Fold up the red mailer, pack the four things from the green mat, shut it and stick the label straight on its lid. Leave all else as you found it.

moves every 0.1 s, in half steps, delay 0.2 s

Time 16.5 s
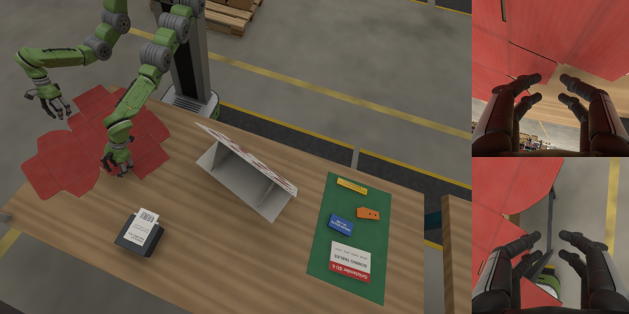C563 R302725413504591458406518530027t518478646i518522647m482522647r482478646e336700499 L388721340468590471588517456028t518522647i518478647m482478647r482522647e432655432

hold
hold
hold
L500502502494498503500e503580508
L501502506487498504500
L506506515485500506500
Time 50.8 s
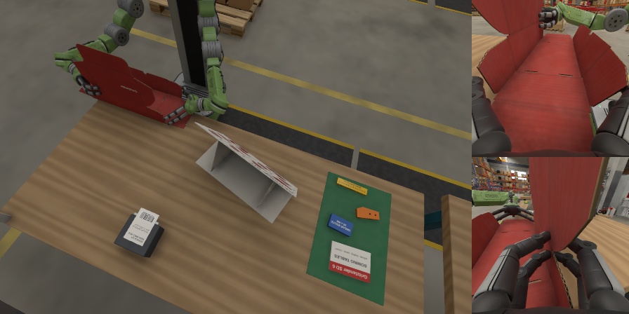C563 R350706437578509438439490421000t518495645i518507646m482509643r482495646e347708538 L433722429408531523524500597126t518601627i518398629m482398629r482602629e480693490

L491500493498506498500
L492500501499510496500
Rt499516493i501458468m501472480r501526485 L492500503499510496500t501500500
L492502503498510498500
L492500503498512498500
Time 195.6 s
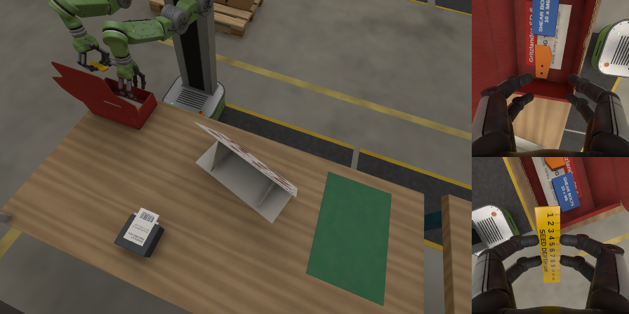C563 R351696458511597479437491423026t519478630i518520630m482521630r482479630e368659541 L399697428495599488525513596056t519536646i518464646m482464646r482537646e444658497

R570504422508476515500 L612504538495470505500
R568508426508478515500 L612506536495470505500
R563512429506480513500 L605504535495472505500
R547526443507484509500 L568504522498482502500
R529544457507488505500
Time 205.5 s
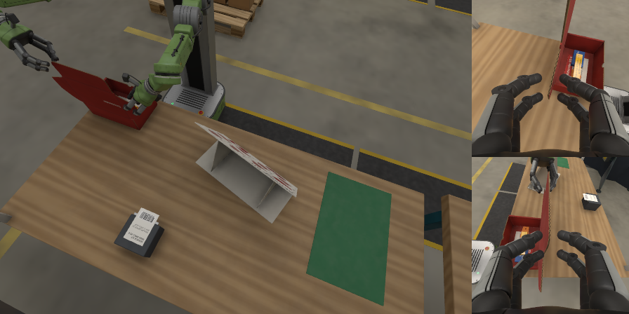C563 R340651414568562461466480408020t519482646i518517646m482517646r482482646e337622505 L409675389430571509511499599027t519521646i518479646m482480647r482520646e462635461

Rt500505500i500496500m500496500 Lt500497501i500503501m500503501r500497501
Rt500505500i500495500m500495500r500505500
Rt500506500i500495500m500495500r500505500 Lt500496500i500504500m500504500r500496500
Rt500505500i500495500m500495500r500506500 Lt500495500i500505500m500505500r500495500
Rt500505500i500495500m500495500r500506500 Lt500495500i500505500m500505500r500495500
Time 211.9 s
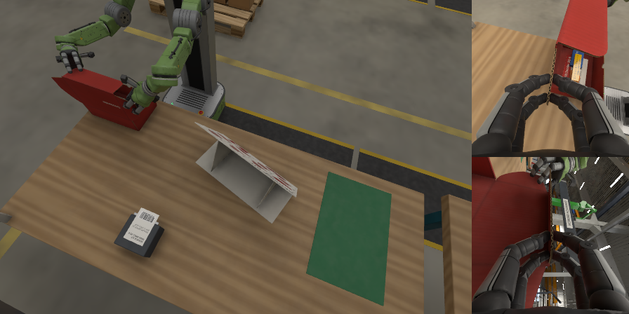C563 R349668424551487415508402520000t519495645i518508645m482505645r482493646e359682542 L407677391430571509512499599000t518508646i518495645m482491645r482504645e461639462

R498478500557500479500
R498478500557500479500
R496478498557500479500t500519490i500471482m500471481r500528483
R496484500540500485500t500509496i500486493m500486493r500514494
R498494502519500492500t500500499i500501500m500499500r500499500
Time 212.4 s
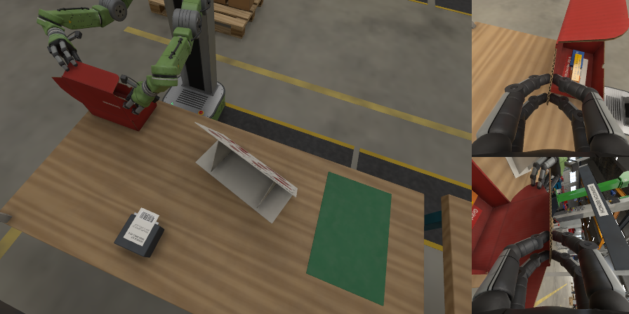C563 R349662424551520417489405471000t519495645i518507645m482505645r482493646e357673539 L407677391430571509512499599000t518508646i518495645m482491645r482504645e461639462

Rt500499500m500501500 Li500529481r500471481
Rt500499500i500502500m500501500r500499500
Rt500499499i500501499m500501499r500498499
Rt500497499i500503499m500502499r500496499
Rt500491500i500510500m500510500r500491500
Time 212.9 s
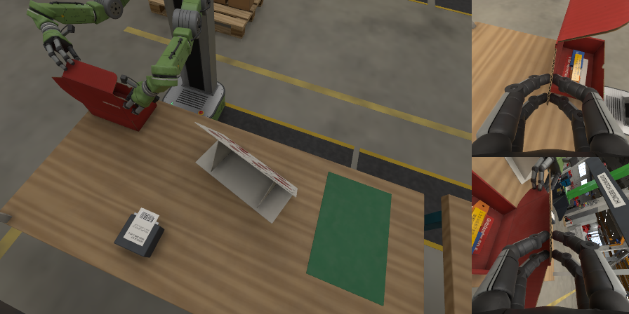C563 R348660423552528420484410458002t519492646i518510646m482509646r482491646e355668536 L407678391430571509512499599000t518507646i518495645m482491645r482504645e461639462

Rt500491501i500509501m500512500
Rt500493501i500506501m500509501r500494501
Rt500496501m500504501r500497501
Rm500500501
Rt500497500i500502500m500501500r500497500
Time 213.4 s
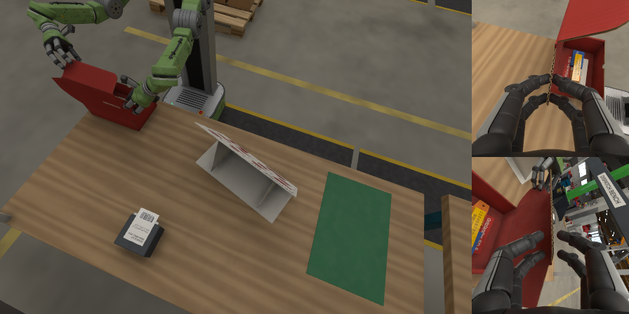C563 R348661423553528420484411458020t519482646i518518646m482520646r482482646e355668536 L407678391430571509512499599000t518507646i518495645m482491645r482504645e461639462

R490496519t500494500i500507500m500505500r500493500
R475488541t500494500
R462486550511502495500
R455490541528506489500
R453498522542510483500
R455506509551512480500
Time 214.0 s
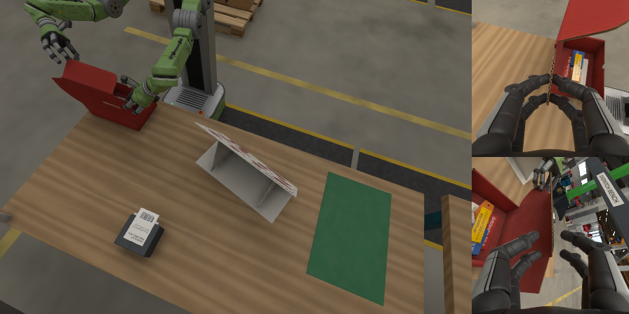C563 R344659430552530420483412456033t519475646i518525646m482524647r482475647e354668539 L407678391430571509512499599000t518507646i518495645m482491645r482504645e461639462

R456510501555514479500
R456510499557516479500
R458508501557516479500
R458508501557516479500
R458510499557516479500
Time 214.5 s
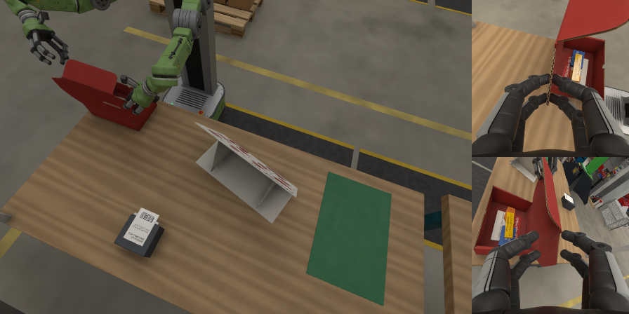C563 R332661432552553433462444426035t519475646i518525646m482525647r482475647e345654531 L407678390430571509512499599000t518507646i518495645m482491645r482504645e461639462

R456514495555516479500e449418437
R469522476544512483500e454442432 Le499494496
R484530450529508490500
R497532443519506494500
R502516464
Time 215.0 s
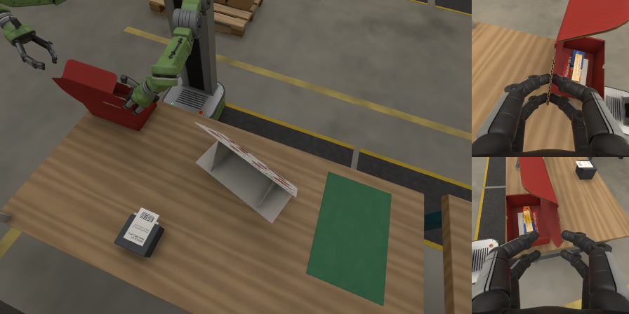C563 R321665430558569456446492416035t519475646i518525646m482525647r482475647e333634517 L407677391430571509512499599000t518507646i518494645m482491645r482504645e461639462

R503506490
R504500502498502502500
hold
R502500502
hold
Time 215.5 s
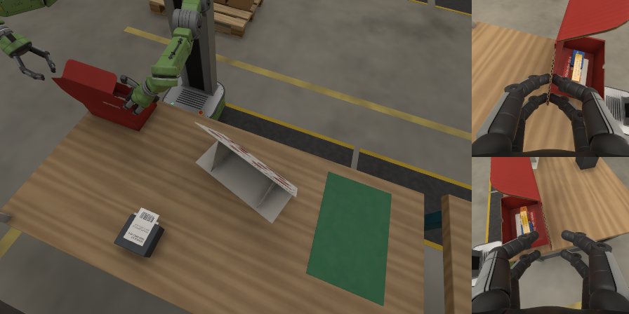C563 R320669423559571461444501417035t519475646i518525646m482525647r482475647e330628509 L407677391430571509512499599000t518507645i518494645m482491645r482504645e461639462

hold
R514512500498500502500t500503500i500497500m500496500r500504500
R525524495496498501500t500504500i500496500m500495500r500505500
R529530493t500504500m500495500r500505500
R525528493t500504500i500496500r500504500
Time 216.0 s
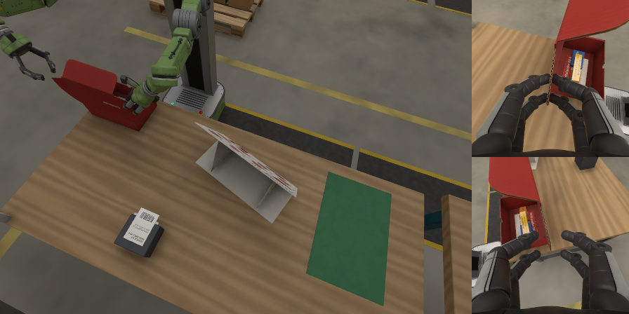C563 R321670422558571460444500417034t519475646i518525646m482524647r482475647e331629509 L407678390430571509512499599000t518507645i518494645m482491645r482504645e461639462

R525526493i500496500m500495499r500505499
R525524495t500508498i500489497m500488496r500512496
R516516498t500503500i500497500m500495500r500504500
Rt500504501i500497501m500497501r500503501
Rt500502501i500499502m500499502r500501502e500520498
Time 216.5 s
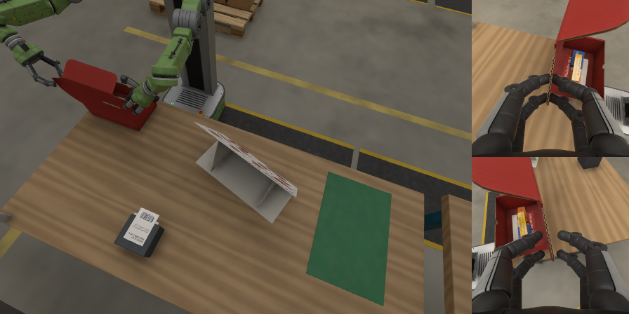C563 R327677419559571460444500417020t519482646i518518646m482516646r482484646e335635508 L407678391430571509512499599000t518507645i518494645m482491645r482504645e461639462

Rt500504501i500497501m500497501r500503501e500518498
Rt500505500i500495500m500495500r500505500
Rt500505500i500495500m500495500r500505500
Rt500501500i500495500m500494500r500505500
Ri500495500m500499499r500505500
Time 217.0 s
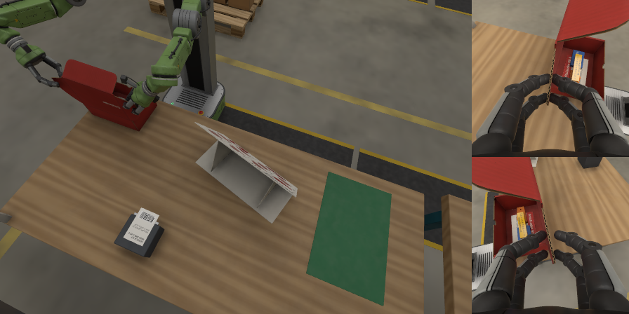C563 R328677419558571460444499417009t519488647i518513647m482511647r482489647e335638508 L407677391430571509512499599000t518507645i518494645m482491645r482504645e461639462

Ri500495500m500500499r500504500
Rt500506497i500494497m500491496r500506497
Rt500516493i500482490m500476489r500519490
Rt500524487i500472481m500464479r500530480
Rt500526486i500469479m500463476r500533477
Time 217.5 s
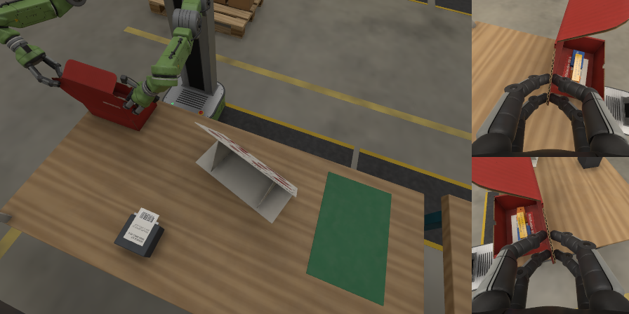C563 R328677419559571460444499417002t519488647i518506647m482510647r482494647e335638508 L407678391430571509512499599000t518507645i518494645m482491645r482504645e461639462

Ri500470479r500533477
Rt500524486
hold
Rm500464476
R501500506500504500500 L501500504498496500500
R508500515500518500500 L502500516498482500500e502550531
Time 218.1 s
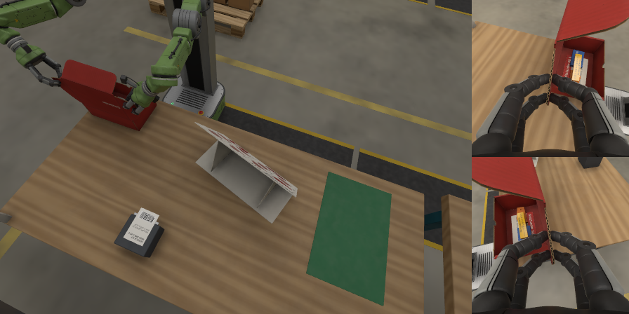C563 R328678419559571460444499417000t519492646i518505645m482507646r482495646e335638508 L407678391430571509512499599000t518507645i518494645m482491645r482504645e461639462

R517500528500534500500 L504500533498466502500e505588561
R524500533500544500500e544602556 L503500543498456502500e505556543
R527500527500548498500 L497500540500450502500i499530481m499535477r499472482
R528502520500552498500 L490502533500446502500
R531502514500554498500 L486502529500446502500
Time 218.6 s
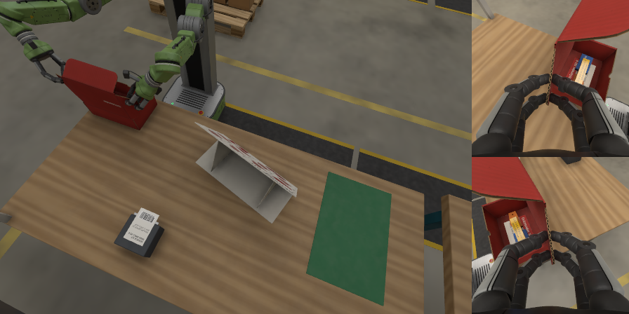C563 R330677423546571447426499433000t519492646i518505645m482507646r482495646e342652517 L408677395430571491487500599000t518507645i518494645m482491645r482504645e462652473

R531502510500554498500 L483502526500448500500
R534502506498552498500 L481502526500446500500
R534500504498554498500 L479500526500446502500
R536500504498554500500t500521488i500469480r500533477 L477500525500446502500
R536502502498554500500 L475500523498446502500
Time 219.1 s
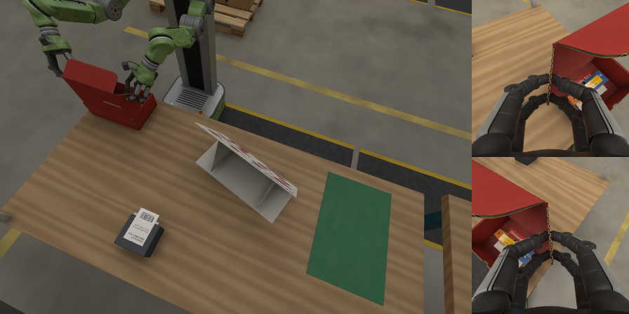C563 R336678426517571432403500476000t519493645i518506645m482507646r482495646e356667530 L406678401443571459441500581000t518506645i518494645m482491645r482504645e460664494

R534502500498552500500 L473502521498446502500
R534502498496552501500 L471502521498448502500t500477486i499531481m499534477r499471481
R535504496496552501500 L472504519496448501500
R534506500492548503500 L475506521491452505500
R531510508483540504500 L483510526485460508500
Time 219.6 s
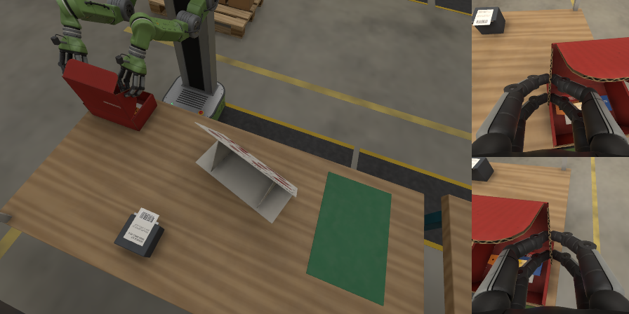C563 R342678427483570431403500524000t519493645i518506645m482507646r482495646e368672535 L401678406469570436410500544000t519506645i518493646m482492645r482504645e454668506

R530518520473526507500 L492518533474474511500
R526528531464512512500 L501526540466488512500
R521534539460502515500 L509534543460498513500
R517540538460496517500 L511540540456504513500
R514544536459494519500 L512542534456506513500
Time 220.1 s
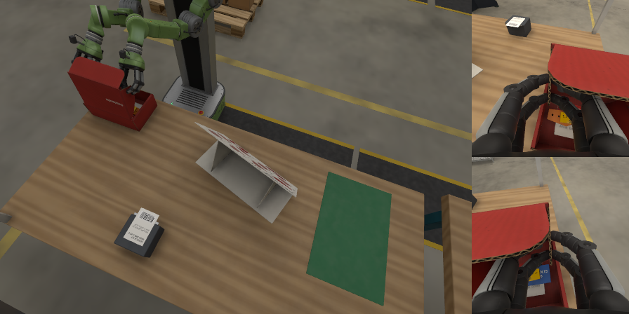C563 R348681431461553425413504548000t519493646i518506645m482507646r482494646e376679545 L400681412482554418402496520000t519505645i518493646m482492645r482505645e455676517

R510548533459492519500 L512544532456508511500
R506550531461488521500i500468479 L515546528455510509500
R503552529463484526500 L517548524453514504500i499532479r499470480
R503544523471486523500 L512540520462516501500
R505528511484490512500 L503524510
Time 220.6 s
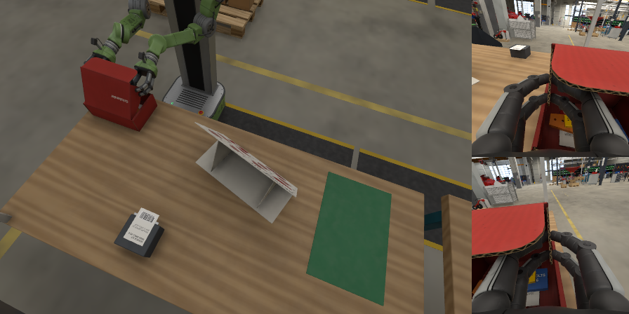C563 R350689439460518410409505541000t519493646i518505645m482507646r482494646e378691570 L404690420473517405404495527000t519506645i518493646m482492645r482505645e470688536

L498508504t500478486i499531480r499470481
R502508500
hold
Rt500511494i500483491m500481490r500519490
Rt500501500i500499500m500499500r500501500
Rt500499500i500501500m500501500r500499500
